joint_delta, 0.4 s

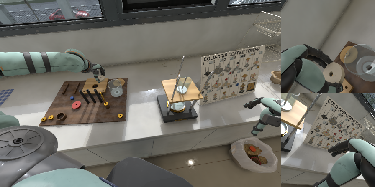R joints 64 84 -45 143 95 -99 107, 398 -226 1054, 0 0 -100, 100 0 0, 81, tips 13 -10 103, 18 89 104, 3 90 105. L joints 55 102 -66 115 75 -51 74, 466 438 968, 0 0 -100, -98 -22 0, 41, tips 13 -13 104, 20 -66 106, 5 -67 105. Torso joints 262. Base. Head 22 45. Camera 122 31 1384, 58 27 -77, 37 -93 -4

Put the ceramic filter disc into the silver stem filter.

R501501501500501500500500t500500500i500500500 L622460489595561367567485t501481496i499510499m500510498 B500500500
